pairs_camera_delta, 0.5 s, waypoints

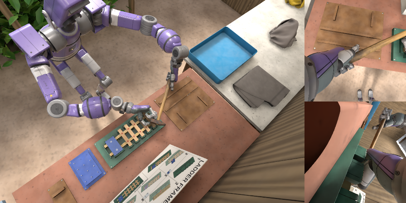R 2 118 961, 57 81 -17, 81 -52 26, 9, tips 17 29 107, 18 63 108, 6 43 72, -10 40 64. L 64 -122 1081, -77 36 52, -62 -57 -54, 0, tips 65 -97 78, 22 -39 63, 5 -41 52, -12 -40 46. Base. Camera 1770, 8 -42 -90

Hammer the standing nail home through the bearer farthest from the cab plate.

R: position x=-12 y=-29 z=-35 grip=-2 thumb thumb_x=+0 thumb_y=+2 thumb_z=-1 index index_x=+0 index_y=+0 index_z=+0 middle middle_x=+0 middle_y=+0 middle_z=+3 ring ring_x=+0 ring_y=+0 ring_z=+1 | L: position x=+0 y=+0 z=+0 rotation rx=-0.3 ry=+0.1 rz=-0.1 thumb thumb_x=-1 thumb_y=+1 thumb_z=+1 index index_x=+0 index_y=-1 index_z=-5 middle middle_x=+0 middle_y=-4 middle_z=+0 ring ring_x=+0 ring_y=-2 ring_z=+0
